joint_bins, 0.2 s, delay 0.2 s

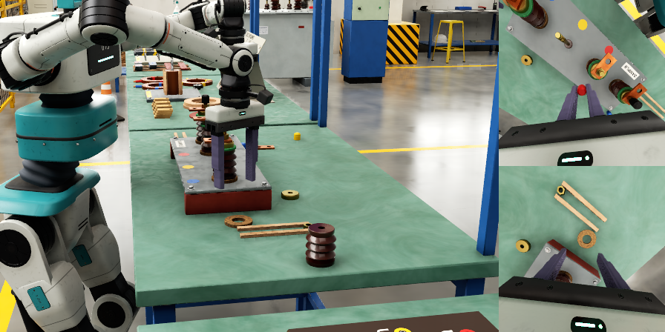R joints 116 30 -126 90 -66 69 89, 504 -180 94, 0 0 -100, -65 -76 0, 77. L joints 103 39 -87 104 -78 98 -45, 436 157 190, 2 0 -100, -93 37 -1, 21. Torso joints 369. Base. Camera 761 -1531 532, -16 95 -28, 99 17 0

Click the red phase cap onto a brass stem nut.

122 130 128 125 124 125 110 154 133 131 129 138 135 128 142 0 128 128 128 128
